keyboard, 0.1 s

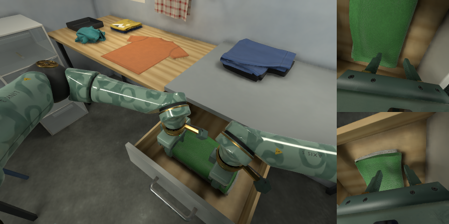R 160 485 198, 7 99 8, -61 11 -79, 60. L 25 487 302, 6 99 9, -61 11 -79, 60. Base. Head 22 46. Camera 1244, 0 72 69, 100 0 0

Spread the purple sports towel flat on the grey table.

R> d1 r10 L> r10
